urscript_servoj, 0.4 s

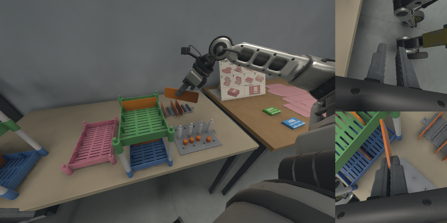R joints 115 80 -101 113 -78 66 -5, 456 -296 249, 45 36 -82, 62 -78 0, 2. L joints 85 79 -87 128 118 -70 118, 298 190 155, -15 -55 -82, -96 27 0, 16. Torso joints 344. Base. Head -30 37. Camera 115 -44 470, 69 -40 -61, -50 -86 0
servoj([2.0030, 1.3934, -1.7615, 1.9770, -1.3582, 1.1464, -0.0907]) # right
rq_move(250) # right
servoj([1.4880, 1.3781, -1.5224, 2.2405, 2.0646, -1.2292, 2.0655]) # left
rq_move(219) # left
set_torso([0.344])
set_base([0.000, 0.000, 0.0000])
set_head([-0.5275, 0.6501])

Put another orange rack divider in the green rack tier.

servoj([2.0734, 1.2866, -1.7755, 2.0646, -1.1984, 1.1516, -0.1964]) # right
rq_move(255) # right
set_base([0.000, 0.000, -0.0002])
